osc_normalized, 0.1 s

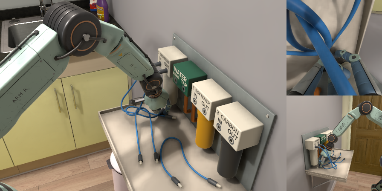R 556 362 859, 29 35 -89, 54 70 46, 23, tips 0 29 102, 10 5 147, -19 -1 152. Camera 270 -487 1564, 20 79 -58, 97 -26 -2

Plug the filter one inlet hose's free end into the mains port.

[-0.022, -0.013, 0.002, 0.000, 0.000, 0.000, 0.68, 0.000, 0.000, 0.000, 0.000, 0.000, 0.000, 0.003, -0.010, 0.001]
